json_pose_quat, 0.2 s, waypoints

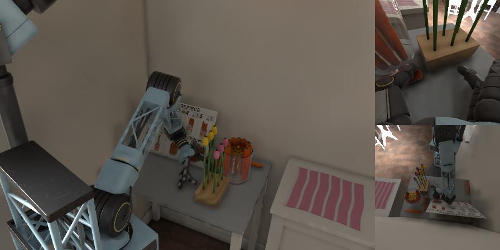R 670 97 776, -12 -86 -50, -99 15 -1, 100, tips 0 -63 176, 30 124 157, 0 60 179, -30 125 157. Base. Camera -316 -678 1806, 64 57 -51, 68 -74 2
{"arm": {"position": [0.670, 0.097, 0.776], "rotation": [0.376, 0.564, -0.657, 0.330], "gripper": 0.100, "thumb": [0.000, -0.063, 0.176], "index": [0.030, 0.124, 0.157], "middle": [0.000, 0.060, 0.179], "ring": [-0.030, 0.125, 0.157]}, "base": [0.000, 0.000, 0.000]}

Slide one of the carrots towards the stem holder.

{"arm": {"position": [0.667, 0.106, 0.776], "rotation": [0.377, 0.568, -0.655, 0.326], "thumb": [0.000, -0.063, 0.175], "index": [0.030, 0.124, 0.158], "middle": [0.000, 0.060, 0.178], "ring": [-0.030, 0.124, 0.158]}}
